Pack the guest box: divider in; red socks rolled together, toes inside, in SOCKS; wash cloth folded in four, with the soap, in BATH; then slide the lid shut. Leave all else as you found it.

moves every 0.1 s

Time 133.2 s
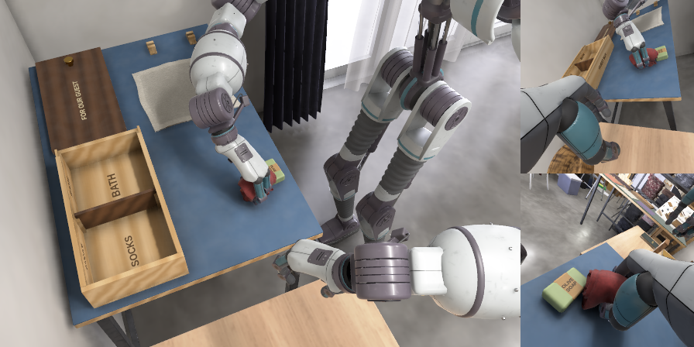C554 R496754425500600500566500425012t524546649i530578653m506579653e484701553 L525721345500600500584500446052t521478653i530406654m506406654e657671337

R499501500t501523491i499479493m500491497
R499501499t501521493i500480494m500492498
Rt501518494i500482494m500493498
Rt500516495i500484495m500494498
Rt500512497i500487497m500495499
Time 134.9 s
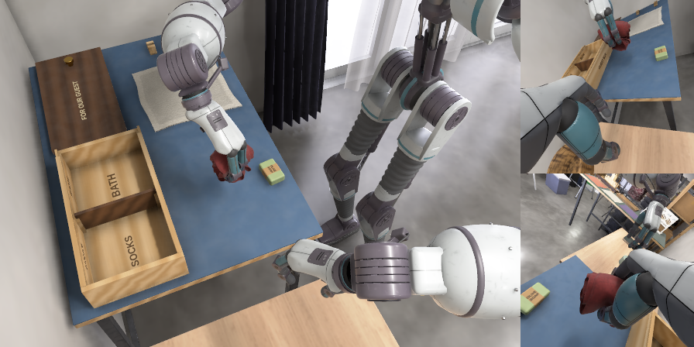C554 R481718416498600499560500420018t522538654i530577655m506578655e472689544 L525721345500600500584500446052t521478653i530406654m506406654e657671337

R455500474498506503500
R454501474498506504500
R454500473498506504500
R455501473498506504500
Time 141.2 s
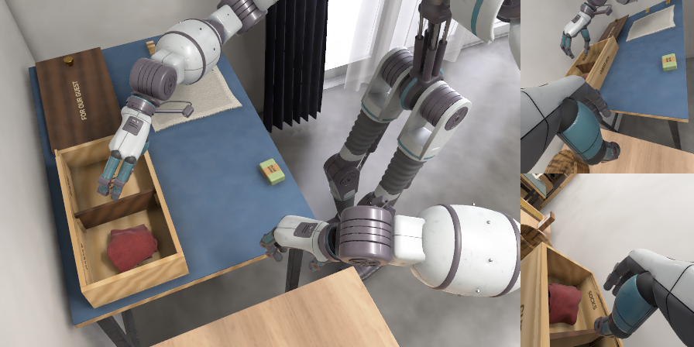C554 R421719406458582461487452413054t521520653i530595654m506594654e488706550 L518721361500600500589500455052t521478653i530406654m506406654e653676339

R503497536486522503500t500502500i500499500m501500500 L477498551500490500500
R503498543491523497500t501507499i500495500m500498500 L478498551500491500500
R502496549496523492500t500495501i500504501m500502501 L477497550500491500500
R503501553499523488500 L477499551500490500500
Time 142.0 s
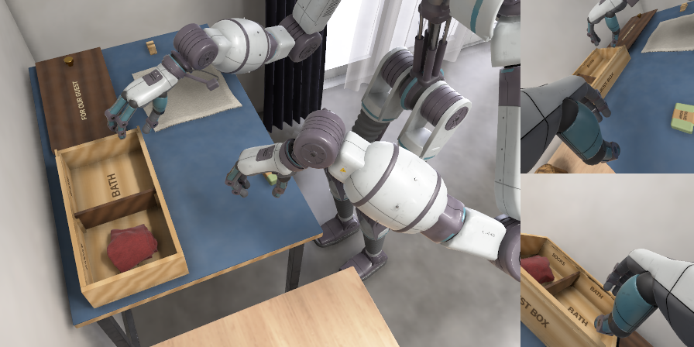C554 R424717448461590480427456448051t522522653i530594654m506594654e531731549 L500720403500600500598500481052t521478653i530406654m506406654e626703354

R505502556501524484500 L478499551500491500500
R504502556501523484500 L477498551500491500500
R504504556501523484500 L478499551500490500500
R504506556502522485500 L477499551500490500500
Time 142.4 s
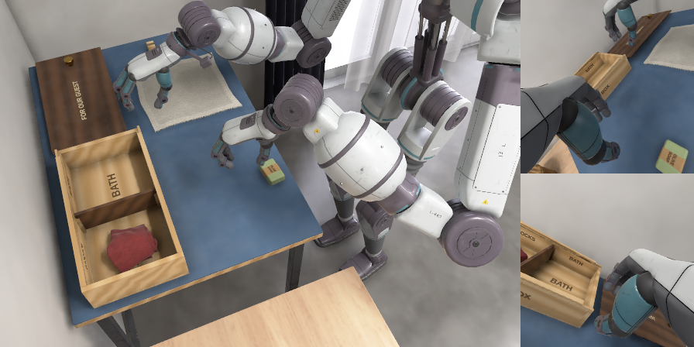C554 R427718471476596489407474475052t521522653i530594654m506595654e538733546 L490719424500600501600500496052t521478653i530406654m506406654e607715369

R503507556502515487500 L477500551499491500500
R503508557503507490500 L477501551499491500500
R502511558503500493500 L477503551499491500500
R503512557503496495500 L476504551500491501500
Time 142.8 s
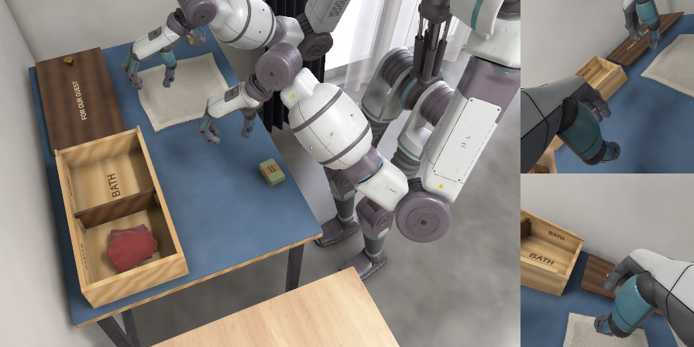C554 R429722495487599494403487482052t521522653i530594654m506595654e541732553 L481720445501600500600499509052t521478653i530406654m506406654e590722388

R502512557503494496500 L475506549500491501500
R502512556502494496500 L475507548500492500500e467505542
R502513555502494496500 L475509548499493500500e469502541
R502513555502494496500 L474511547499493500500e472500541
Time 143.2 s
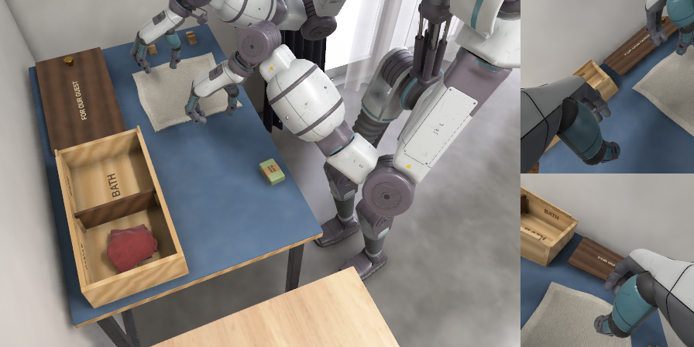C554 R430726517493600496404492473052t521522653i530594654m506595654e546728572 L470723465501600500598499521052t521478653i530406654m506406654e576725406

R502513556502494496500 L474513548500493501500e475500543
R502513556502494496500 L474513547500493501500e471494532
R502514556502494497500 L474514547500493501500e462484516
R501511552502494497500 L473513546500493501500e454474505
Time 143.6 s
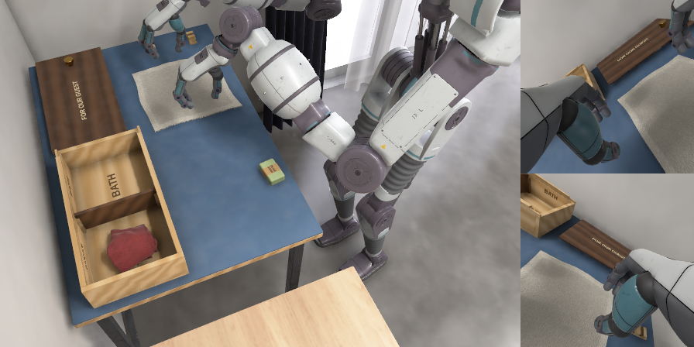C554 R431731538498600499406497465052t521522653i530594654m506595654e552722588 L461728483500600499596500530052t521478653i530406654m506406654e563722419

R501508533 L473516546501493500500e452469505
R500503512 L475515542501493500500e455469508
L484508526e471480506
L495504509501498500500e490493501
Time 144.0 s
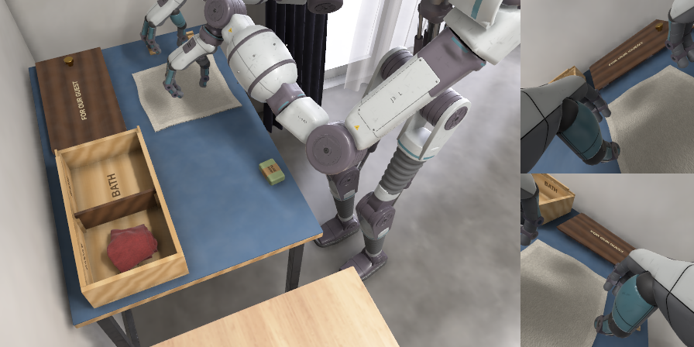C554 R431733547500600500408500462052t521522653i530594654m506595654e554719593 L451733499500600499592500538052t521478653i530406654m506406654e545710423

hold
hold
hold
hold
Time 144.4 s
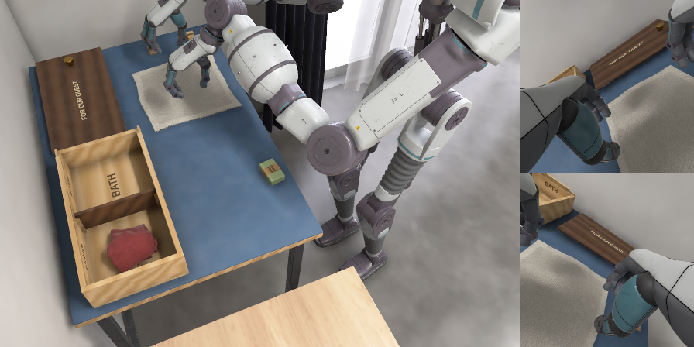C554 R431733546500600500408500462052t521522653i530594654m506595654e554719593 L451733499500600500592500539052t521478653i530406654m506406654e545710422

R500501501
hold
L500500500
hold
hold
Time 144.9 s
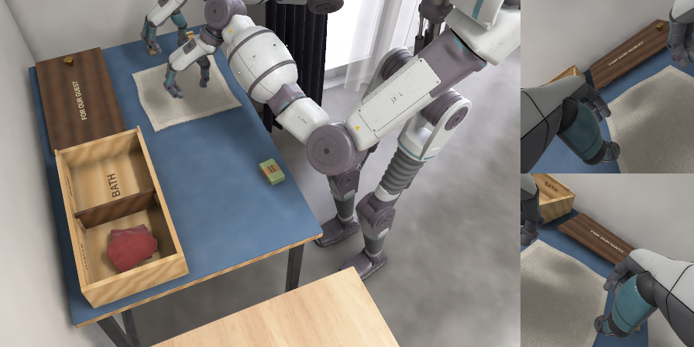C554 R431733546500600500408500462052t521522653i530594654m506595654e554719593 L451733499500600500592500539052t521478653i530406654m506406654e545710422

R499519500 L499518500500501500500e494492486
R499538500 L498536500e487484474
R500546499 L497544497500501500500e485481473
R499540499501501500500 L497539497e487482479
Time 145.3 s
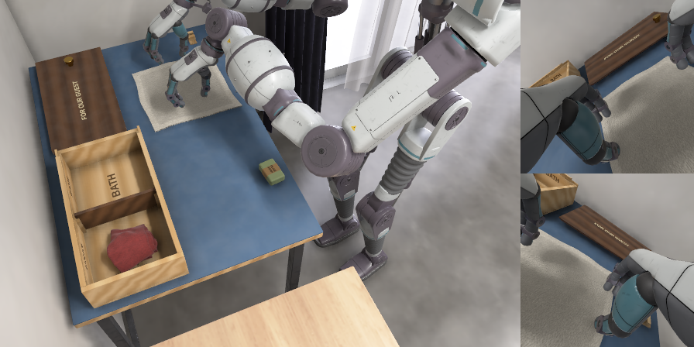C554 R431743547500600500408500462052t521522653i530594654m506595654e558721590 L451743499500600500593500538052t521478653i530406654m506406654e541705415

R500531500 L498530498e489485485
R501524500 L500523499e495493492
R501513500 L501513499
hold
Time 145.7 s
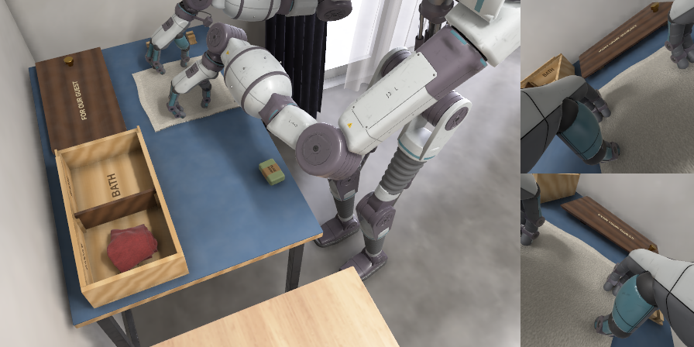C554 R431753546500600500407500463052t521521653i530594654m506594654e560722588 L450754499499600500593500537052t521478653i530406654m506406654e538701412

hold
hold
Rt500502500m500499501 Lt500498500m500501500
Rt500505500i500496500m500496500 Lt500494500i500504500m500504500
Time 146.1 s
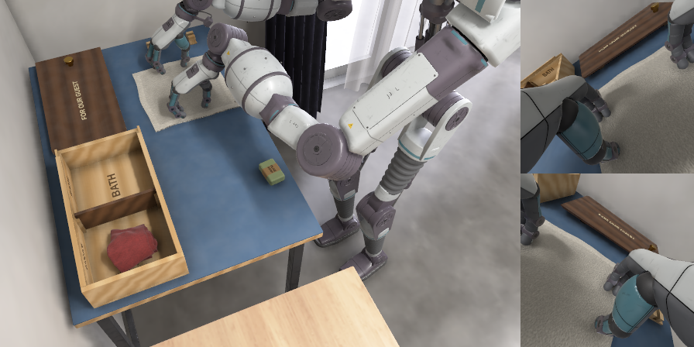C554 R431753546500600501407500463051t521522653i530594654m506594654e560722588 L450754499499600500593501537052t522478653i530405654m506406654e538701411

hold
Rm500496500 Lm500504500
Rt501500500i500496500m500496500 Lt500496500i500504500m500504500
Rm500496501 L498505499
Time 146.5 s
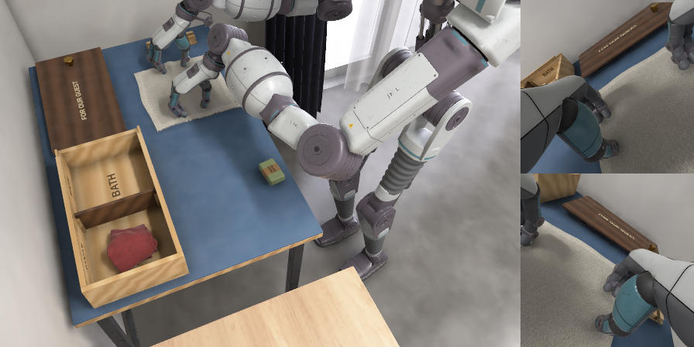C554 R431753546500600501407500463046t521523653i529591654m506590654e560723588 L450754499499600501593500537044t522473653i530409654m506410654e538701411

R499508501499500500500i500496500 Lt500496500i500504500m500504500
Ri500496500m500496501 Lm500504501
Rm500496500 Lt500496500i500503501
Ri500496500m500496500 Lt500496500i500503501m500504501
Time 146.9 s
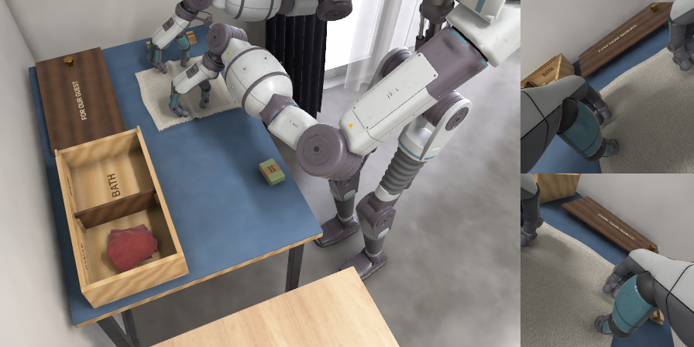C554 R431753546500600500407500463044t521522653i529587654m506586654e560722588 L450754499499600501593500537039t522471653i529411654m506414654e538701411

Ri500496500m500496500 Lt500496500i500504500m500505500
Rm500496500 Lt500496500i500506500m500505500
Ri500496500 Lt500495500i500506500m500505500
Ri500496500m500496500 Li501505500m500505500
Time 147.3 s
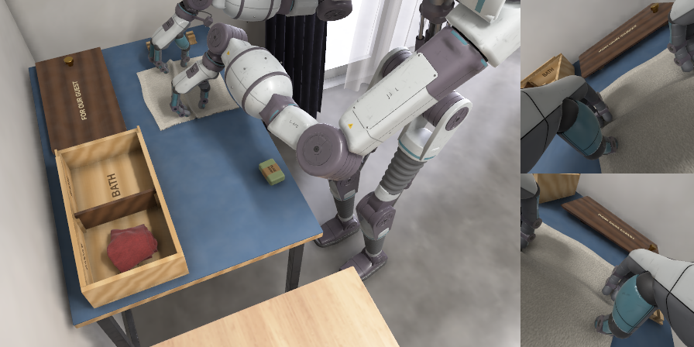C554 R431753546500600500407500463039t521522653i529583654m506581654e560722588 L450754499499600501593500537029t522468653i529417655m506419654e538701411

Rm500497501 Lt500495500i501506500m500505500
Ri500496500m500497501 Lt500495500i500506500m500505500
Rm500497501 Lt500495500i500505500m500504500
Ri500496500m500496500 Lt500494500i500506500m499505500
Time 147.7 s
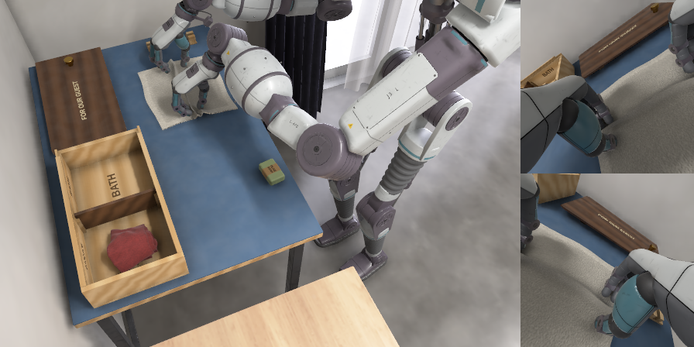C554 R431753546500600500407500463035t521522653i529578654m506577654e560722588 L450754499499600501593500537019t522463654i530423655m506425654e538701411

Ri501496500m500496500 Lt500494500i500506500
Rm500496500 Lt500494499i500505500m500504500
Ri500496500m500496500 Lt500493499i500506500m500505500
Ri500497500 Lt500493499i500506499m500505500
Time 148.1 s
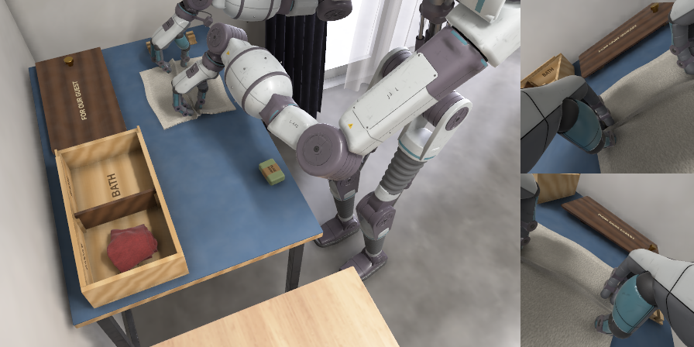C554 R431753546500600500407500463030t521522653i530574654m506572654e560722588 L450753499499600501593500537009t522458654i530429655m506430654e538701411

Ri500497501m500497501 Li500506500m500505500
Ri500497500m500497501 Lt500499500i500501500m500505500
Ri500496500m500497501 Lm500505500
Ri500495500m500496500 Li500500499m500506499
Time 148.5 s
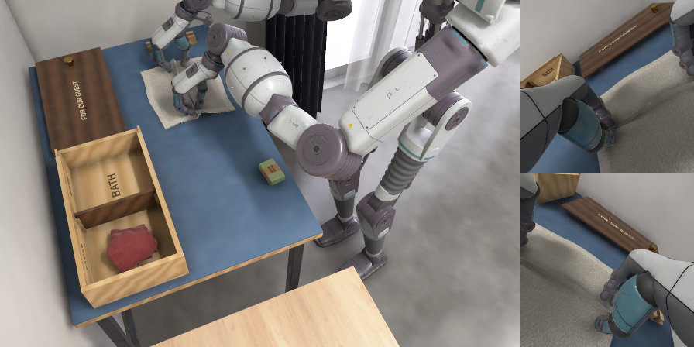C554 R431753546500600500407500463027t521522653i530570654m506568654e560723588 L450753499499600501593500537005t522458654i530432655m506433655e538701411

Rm500496500 Lt500491498i500506498m500503499
Ri500496500m500496500 Lt502478493i500515495m501506497
Ri500495500m500496501 Lt503466486i499523490m501509494
Ri500495500m500496501 Lt504461483i499525489m501512494
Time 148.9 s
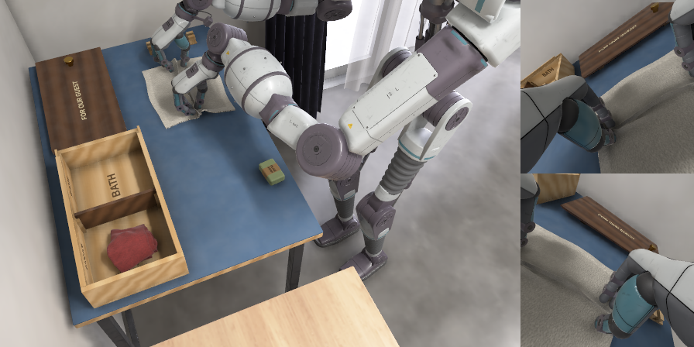C554 R431753546500600500407500463020t521522653i530564655m506563654e560723588 L450754499500600501593500537001t522456654i531434655m506436654e538701411

Rt500507500i500499500m500501501 Lm501511494
Rt501521497i500492496m500497498
Rt503535492i499484492m500493496 Li499525488m501511494
Rt504542487i499481490m501489494
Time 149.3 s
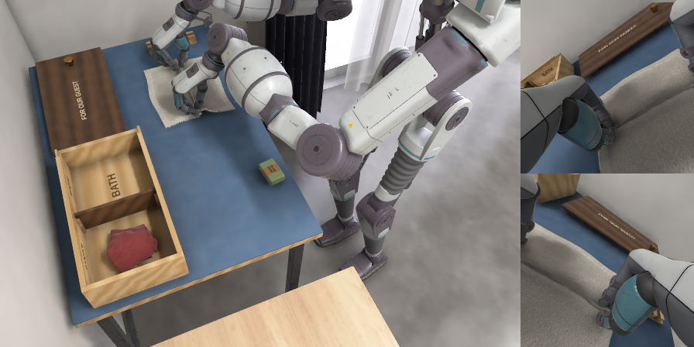C554 R431754546500600500407500463003t521532652i530554652m506558652e560722588 L450754499500600501593500537000t522455654i529433655m507437654e538701411

Rt504536488i499483491m501490496
R499507500t504535488 Lt504462483
R499505500t504534488m500494497 L499504499
R499497500t504535488i499480490 L499496499
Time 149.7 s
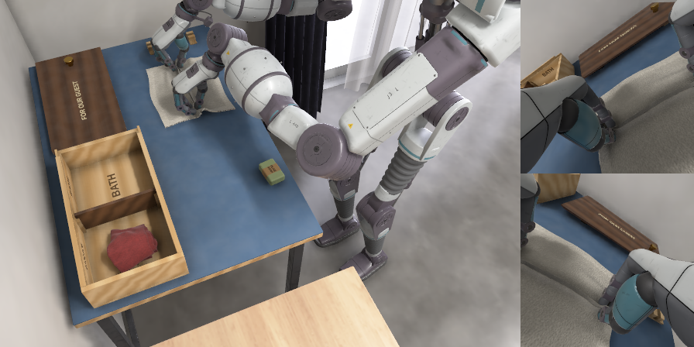C554 R431754546500600500407500463000t521536652i529557653m506555651e560723588 L450754499500600501593500537000t522455654i530434655m506437654e538701411

R499488500 L499487499
R499480500t504535487 L499480499
R500475500t504535487 L500477500e493490497
R501476501 L501478500e488483494
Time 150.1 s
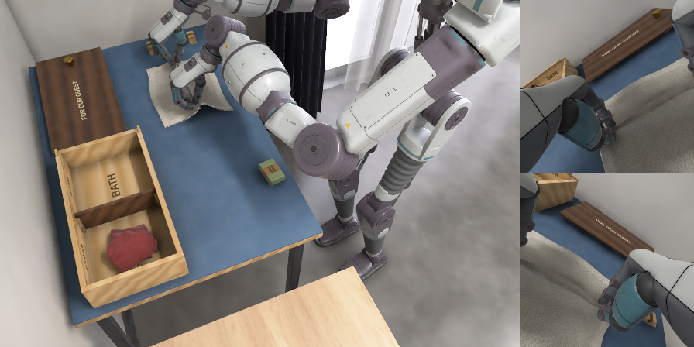C554 R431748546500600500407500463000t522538652i530558653m505555652e558721590 L450748498500600500593500537000t522455654i531433655m506437654e537699410

R500478501 L501479501e484478491
R500487501 L500488500e488485494
Le495495498
hold
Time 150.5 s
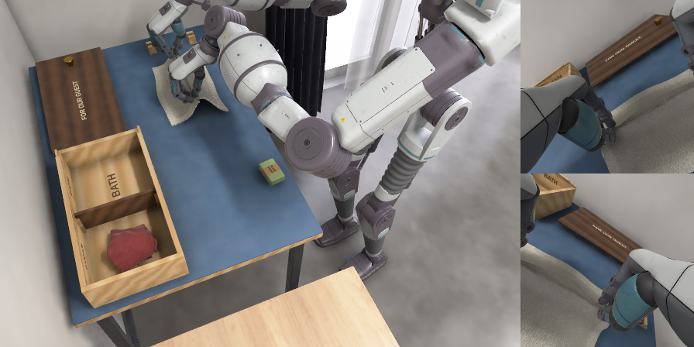C554 R431740546500600500407500463000t522538653i530558653m505555652e557720591 L450741498500600500593500537000t522455654i531433655m506437654e532693408

hold
hold
hold
L501501500
L501502500
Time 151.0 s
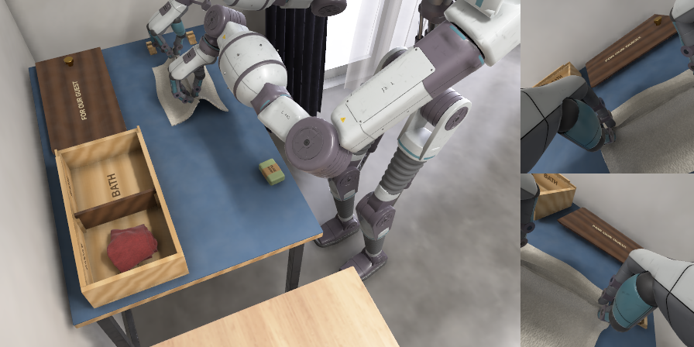C554 R431740546500600500407500463000t522538653i530558653m505555652e556720591 L450740499500600500593500537000t522455654i531433655m506437654e532693408

R501501500
L501501500
hold
hold
hold
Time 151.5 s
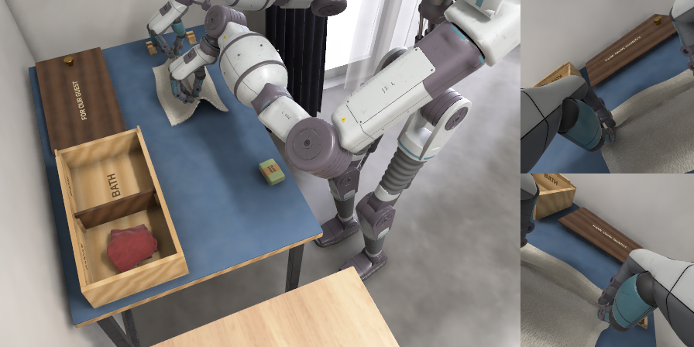C554 R431740546500600500407500463000t522538653i530558653m505555652e557720591 L450741498500600500593500537000t522455654i531433655m506437654e532694408

R501484498e495500499 L501484497
R502467495 L502467494e488480488
R500457490 L501457489e482467481
R499461484 L500462484e481461476
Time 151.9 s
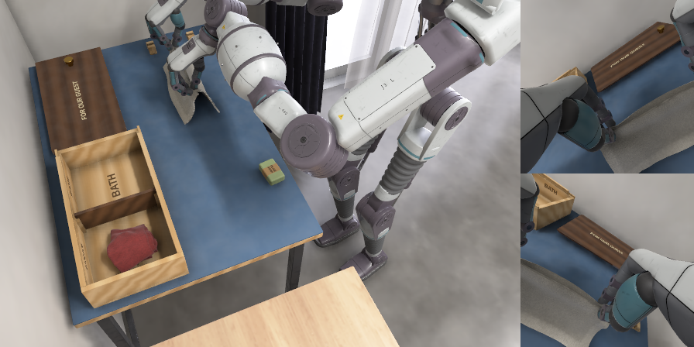C554 R432729544500600500407500463000t522538653i530558653m505555652e552720592 L451730496499600500593501537000t522455654i531433655m506437654e528686403

R496466472 L496467473e487462469
R493472462 L493472462e497471464
R493478454 L493480454e507482462
R494484452 L495486451e513489462
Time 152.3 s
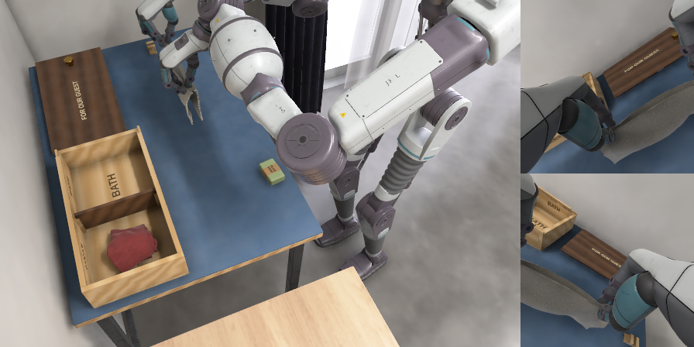C554 R429717530500600500407500463000t522538653i530558653m505555652e539719588 L448718483500600500593500537000t522455654i531433655m506437654e526674390

R497491451 L497492451e517491463
R499496452 L499496452e519494464
R500499452 L500500453e521495465
R500500452500499500500 L500501453e525503469
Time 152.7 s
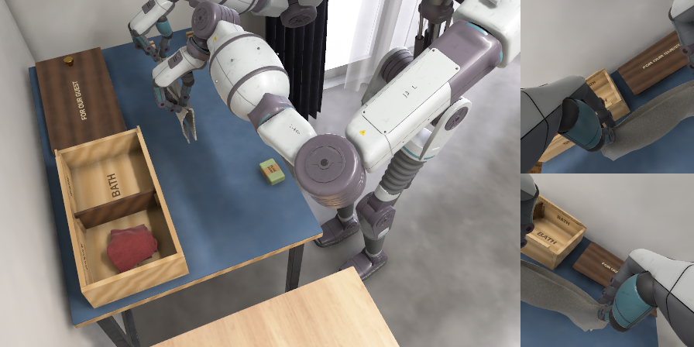C554 R429715510500600500407500463000t522538653i530558653m505555652e529721577 L448716463500600500593500537000t522455654i531433655m506437654e534672374

R500500452 L500500452
R501503454 L502503454
R506512464 L506513464
R512522478 L512523478
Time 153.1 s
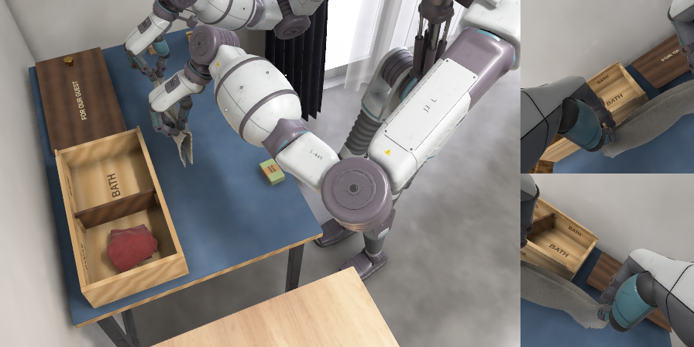C554 R429717492500600500407500463000t522538653i530558653m505555652e524723566 L448717444500600501593500537000t522455654i531433655m506437654e545672363

R521527496 L522527495
R529523508 L529522509e514513496
R536516515 L535515515499499500500e512511498
R538511517 L538511517e511512500
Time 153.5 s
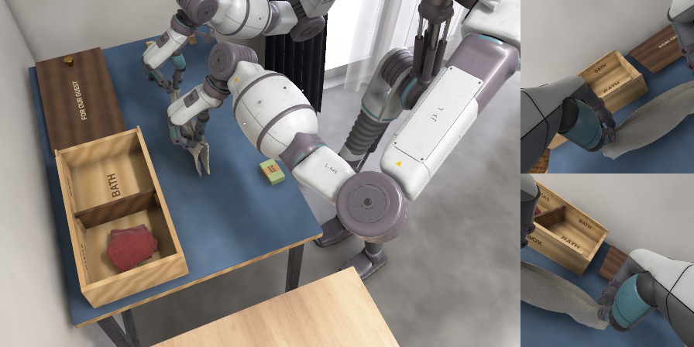C554 R440726493500600500407500463000t522538653i530558653m505555652e538727570 L459727445500600500593500538000t522455654i531433655m506437654e552678360

R537511516 L538511515e512513500
R536517515 L537516515e513514501
R535521515 L535520514e514516502
R534522514 L533521514e514516503
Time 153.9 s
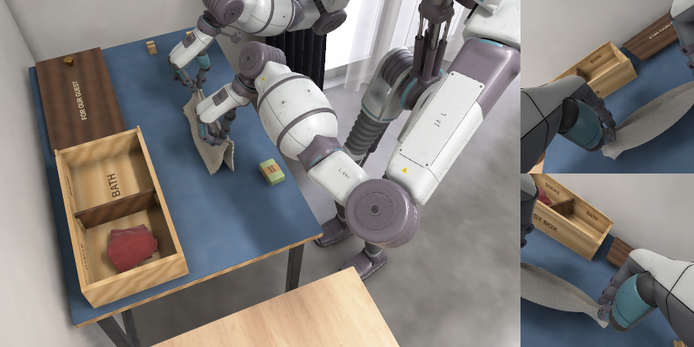C554 R455732499499600500407499462000t522538653i530558653m505555652e555727579 L475732451500600500593500538000t522455654i531433655m506437654e557684361

R533526513 L532526513e514518503
R530527513 L530527513e514517504
R527528512 L527528511e514516504
R524527510 L524527510e513515504
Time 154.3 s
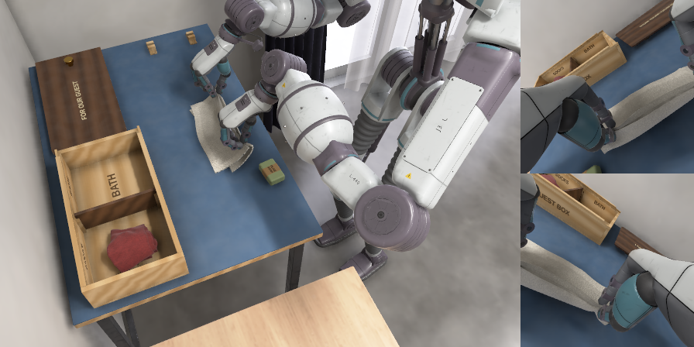C554 R468743504500600500407500462000t522538653i530558653m505555652e574724585 L487743456500600500592500538000t522455654i531433655m506437654e563691363

R520527508 L520526509e512514504
R516523507t503534488 L516523507i498525488e510512504
R509513504t502525492i499491495m501503499 L509513503t502474489i498515493m500503497
R504506502t500506499i500511501m500516502 L504506501t500497497i499496499m500488500
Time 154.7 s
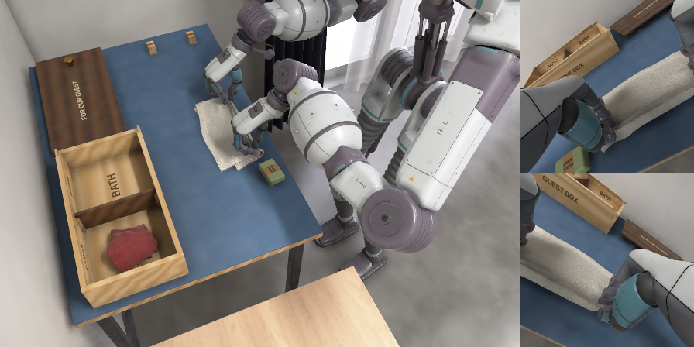C554 R475751507500600500407500462000t522538653i530558654m505555652e585722588 L494752459500600500592500538000t522455654i530433655m506437654e567696364

Rt500493501i500522502m500527504 Lt500513500i500481501m500478501
Rt500489501i500525500m500522502 Lt500516500i501480500m500480501
Rt500487501i500523499m501519501 Lt500518501i501482499m500485501
Rt500494500 Lt500508500i501489498m500492500
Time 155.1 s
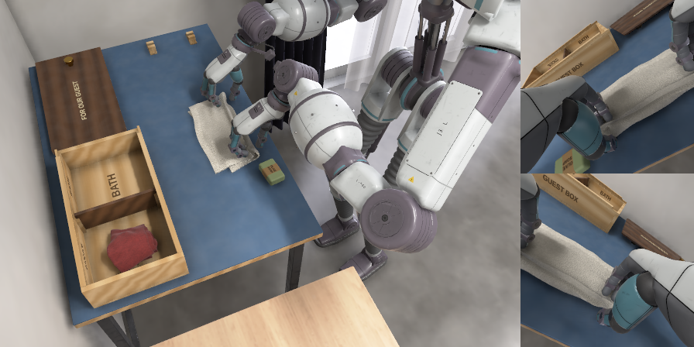C554 R475752507500600500407500462031t521531653i530584654m506582654e586722588 L494752459500600500592500538033t522469653i530414655m506415654e567696364

Rm500505500 Lt500501500
Rt500501500i500498501m499500500 Li500500501
Ri500495501m500499500 Li499504501
Li499505501
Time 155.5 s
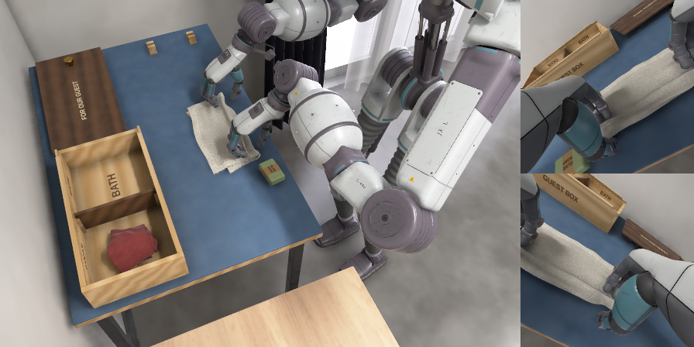C554 R475752507500600500407500462037t522530653i530588655m506586654e586722588 L494752459500600500592500538039t522470653i530411654m506412654e567696364

Li500504500m499500500
Li500503500m499501501
hold
Lm500502501
R500500499
R499499499 L500499500
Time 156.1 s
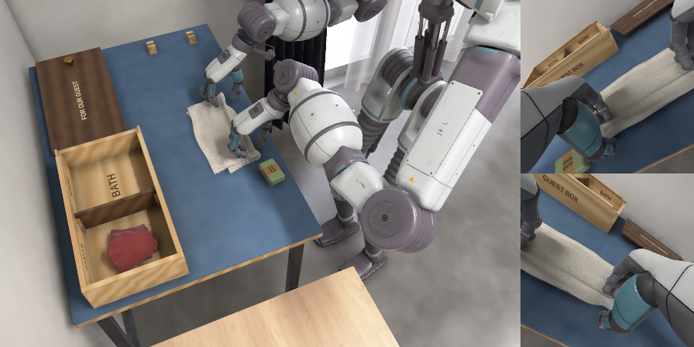C554 R475752507500600500407500462035t522530653i530586655m506586654e585722587 L494752459500600500592500538036t522470653i530415655m505413655e567696364

Lm501501500
hold
Li500499500
Lm500500499
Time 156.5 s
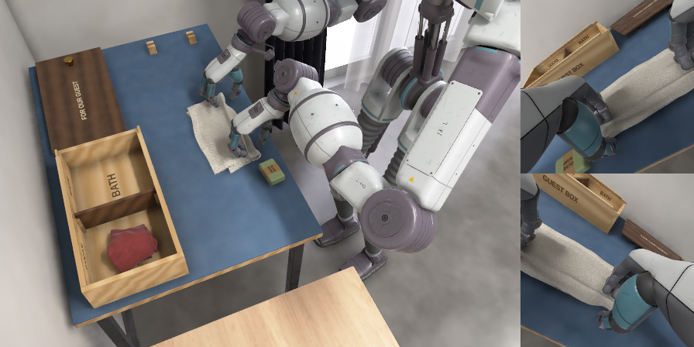C554 R475751507500600500407500462035t522530653i530586655m506586654e585722587 L494752459500600500592500538035t522470653i530415655m506414655e567696364

R500492500t500496500i500504500m500504500 L500493500t500504500i500496500m500496499
R500479500t500492500i500507500m500507500 L500479500t500507500i500493500m500492499
R498469498500499500500t500492500i500508500m500508500 L498468501500501500500t500508500i500492500m500492500e490490497
R496468496500498500500 L496467504500502500500e486488499
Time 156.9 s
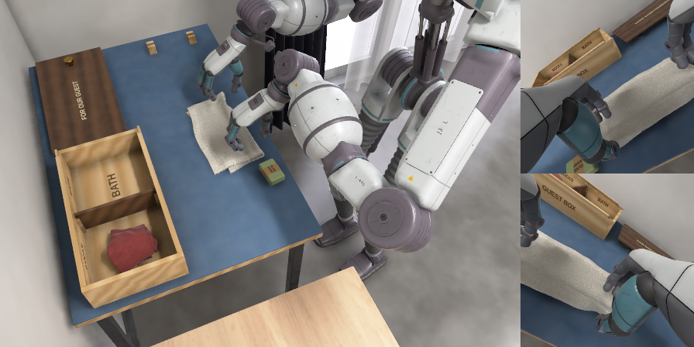C554 R474742506500600500408500462049t521523653i530593655m506593654e582722588 L494743459500600500593500537049t521476653i530407655m506407654e565694363

R494474493500492499500 L495474506500507500500e488486495
R492482492500483500500 L496484506500517500500e494481487
R491490491500476500500 L497492504500524500500e499476479
R490494490500473500500 L497495504500527500500e501474477
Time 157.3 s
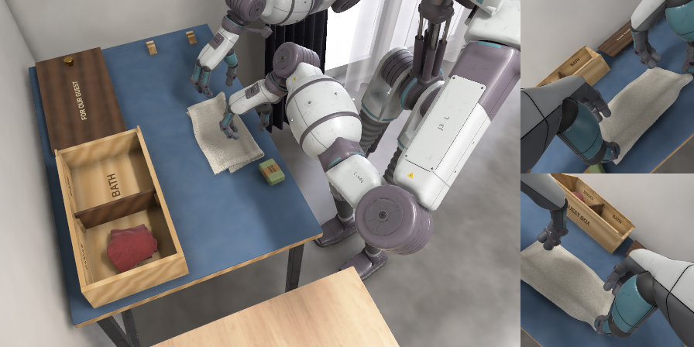C554 R471736503499600500420500440051t521522653i530594655m506595654e568719595 L492737462500600499599500513052t521478653i530406655m506406654e562686359

R489495489499473499500 L497495504501527500500e501474478
R488496488499473499500 L496495504501527500500e501473480
R488497487499473500500 L496496505501527500500e499473482
R487496486499473500500 L495495506501527500500e496471484
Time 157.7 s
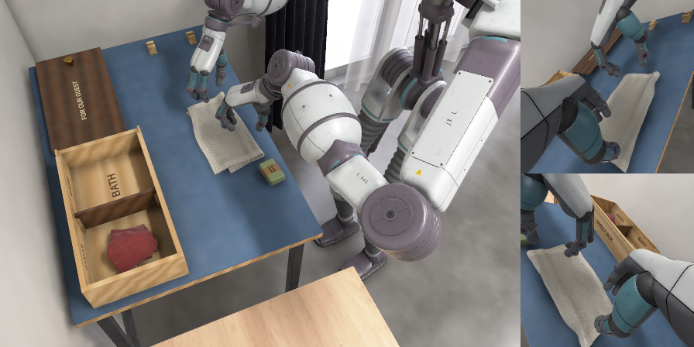C554 R467734498499600501449500414052t521522653i530594655m506595654e549710605 L491734464499600499597500475052t521478653i530406655m506406654e561675351

R488497487499473499500e454482507 L496496506502527499500
R487496487499473499500e455484502 L495496506501527499500
R488497487499473500500e457485497 L495497506501527500500
R488496486499473500500e457487493 L495496506501528500500
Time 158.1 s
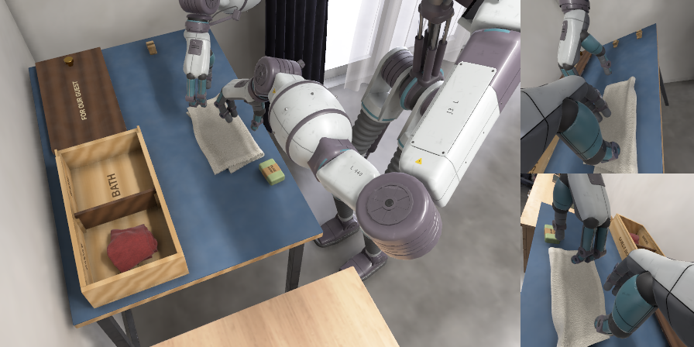C554 R462733493500600500481500402052t521522653i530594655m506595654e530703606 L489733466499600499583500444052t521478653i530406655m506406654e557663347

R488496486499473500500e458489488 L495496506501528499500
R488497486500473499500e460492483 L495497507501527499500
R488496486500473499500e462494478 L494496507501527499500
R488497487500473499500e463496475 L495497506501527499500
